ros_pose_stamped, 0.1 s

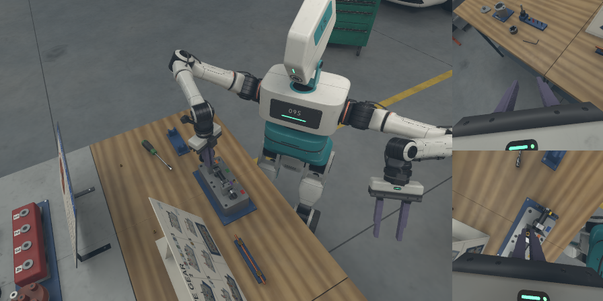R 414 -251 134, -1 0 -100, -97 25 1, 9. L 484 399 192, 54 19 -82, 21 -97 -10, 50. Base. Camera 1046 186 1025, -59 -33 -73, -44 90 -5
right_pose: {position: {x: 0.4140, y: -0.2510, z: 0.1344}, orientation: {x: 0.614, y: -0.789, z: -0.003, w: 0.002}}
right_gripper: {position: 0.0092}
left_pose: {position: {x: 0.4844, y: 0.3993, z: 0.1923}, orientation: {x: -0.950, y: -0.085, z: -0.289, w: 0.076}}
left_gripper: {position: 0.0499}
base: {forward: 0.0000, left: 0.0000, turn_left: 0.000}

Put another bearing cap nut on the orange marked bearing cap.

right_pose: {position: {x: 0.4140, y: -0.2519, z: 0.1344}, orientation: {x: 0.546, y: -0.838, z: 0.000, w: 0.004}}
right_gripper: {position: 0.0000}
left_pose: {position: {x: 0.4847, y: 0.3990, z: 0.1923}, orientation: {x: -0.950, y: -0.085, z: -0.289, w: 0.076}}
